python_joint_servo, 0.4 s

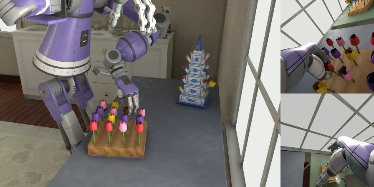R joints 105 64 -53 84 -115 92 -154, 538 -430 526, 0 0 -100, 97 -26 0, 96, tips 15 -12 123, 21 106 124, 4 106 125, -13 107 122. L joints 86 3 -117 107 18 -79 105, 345 -127 128, 7 -2 -100, -94 34 -7, 23, tips 15 -27 124, 24 -65 126, 6 -66 126, -10 -40 65. Torso joints 495. Base. Camera 836 -944 622, -43 81 -40, 88 47 1
right.servo_j([1.829, 1.113, -0.919, 1.461, -2.005, 1.611, -2.683])
right.gripper.move(0.096)
right.move_thumb(0.015, -0.012, 0.123)
right.move_index(0.021, 0.106, 0.124)
right.move_middle(0.004, 0.106, 0.125)
right.move_ring(-0.013, 0.107, 0.122)
left.servo_j([1.492, 0.056, -2.040, 1.863, 0.311, -1.374, 1.830])
left.gripper.move(0.023)
left.move_thumb(0.015, -0.027, 0.124)
left.move_index(0.024, -0.065, 0.126)
left.move_middle(0.006, -0.066, 0.126)
left.move_ring(-0.010, -0.040, 0.065)
torso.move(0.495)
base.move(0.000, 0.000, 0.000)

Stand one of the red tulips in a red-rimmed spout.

left.servo_j([1.508, 0.062, -2.022, 1.890, 0.329, -1.393, 1.821])
left.gripper.move(0.019)
left.move_thumb(0.016, -0.030, 0.123)
left.move_index(0.023, -0.064, 0.125)
left.move_middle(0.006, -0.066, 0.125)
